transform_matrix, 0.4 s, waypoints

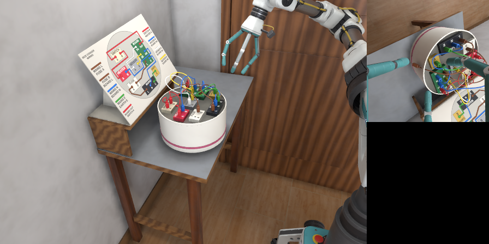R 522 -325 1001, 33 36 -87, 74 47 47, 81, tips 0 -47 200, 40 23 200, -40 23 200. Base. Camera 339 714 1553, 29 -73 -61, -94 -32 -7
matrix: -0.583 0.744 0.326 0.522 0.805 0.472 0.360 -0.325 0.114 0.472 -0.874 1.001; gripper: 0.081; thumb: 0.000 -0.047 0.200; index: 0.040 0.023 0.200; middle: -0.040 0.023 0.200
base: 0.000 0.000 0.000

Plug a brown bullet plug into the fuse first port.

matrix: -0.803 0.482 0.352 0.522 0.596 0.654 0.466 -0.344 -0.005 0.584 -0.812 0.914; gripper: 0.088; thumb: 0.000 -0.050 0.200; index: 0.043 0.025 0.199; middle: -0.043 0.025 0.200
